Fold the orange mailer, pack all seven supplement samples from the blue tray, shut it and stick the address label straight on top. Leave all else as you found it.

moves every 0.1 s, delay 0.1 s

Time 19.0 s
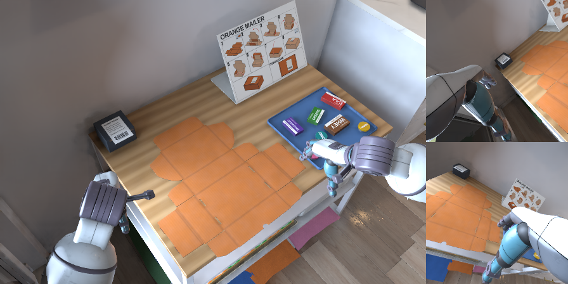C552 R577742410499600499457500590119t521486652i530630654m506630655e692738377 L432736381501600500542500409119t522514652i530370654m506370654e410748269

hold
B500499501
B500495502
B500490505
B501485507
B501480509
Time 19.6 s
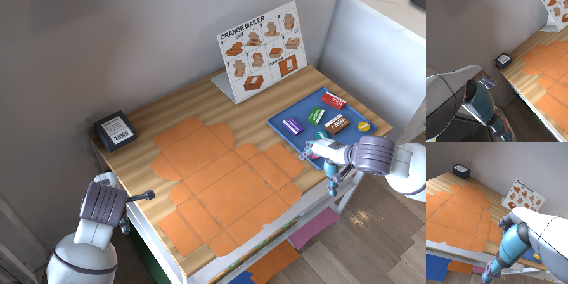C552 R577742411500600499456500590119t521486652i530630654m506630655e693738380 L433736380501600500543500410119t522514652i530370654m506370654e412748268

B501475511
B501471513
B502468515
B502466516
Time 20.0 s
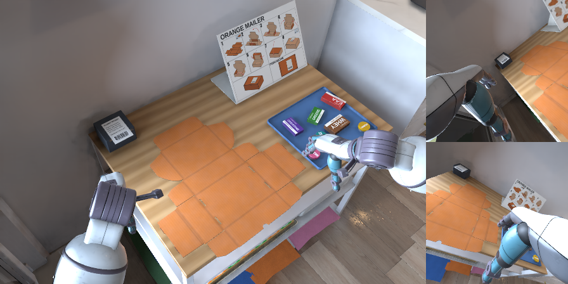C552 R580742415500600499454500589119t521486652i530630654m506630655e697738386 L437736380501600500545500411119t522514652i530370654m506370654e419748268

B502464517
B502463518
B502462518
B502461518
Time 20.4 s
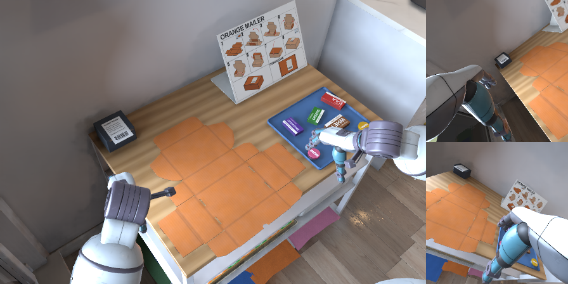C552 R585742422500600499450500586119t521486652i530630654m506630655e702738399 L443736380501600500550500413119t522514652i530370654m506370654e431748267

B502462518
B502463518
B502465516
B502468515
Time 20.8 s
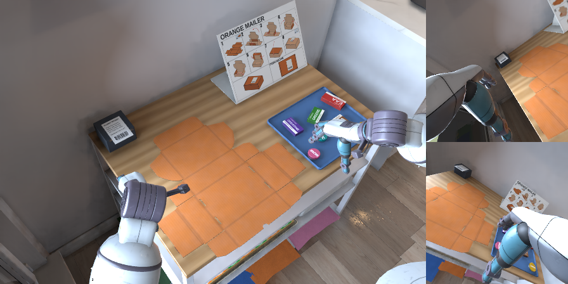C552 R589742431500600499445500583119t521486652i530630654m506630655e709738416 L451736380501600500555500416119t522514652i530370654m506370654e446748267

B502472513
B501475512
B501479510
B500484508
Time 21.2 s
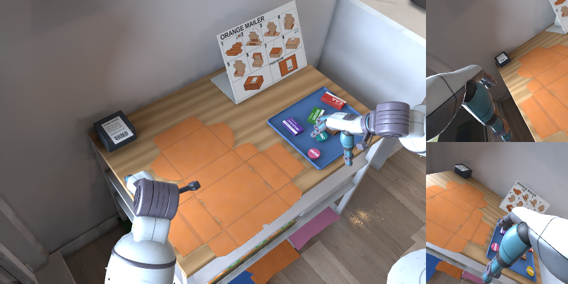C552 R592742436500600499442500581119t521486652i530630654m506630655e712738425 L455736381501600500558500418119t522514652i530370654m506370654e455748267

B500489505
B500494503
hold
hold
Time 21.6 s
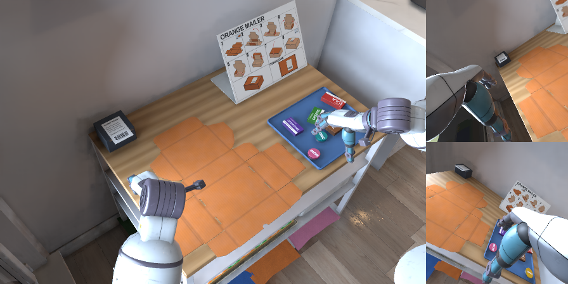C552 R593742438499600499440500580119t521486652i530630654m506630655e713738428 L457736381501600500559500419119t522514652i530370654m506370654e457748267

hold
hold
hold
hold
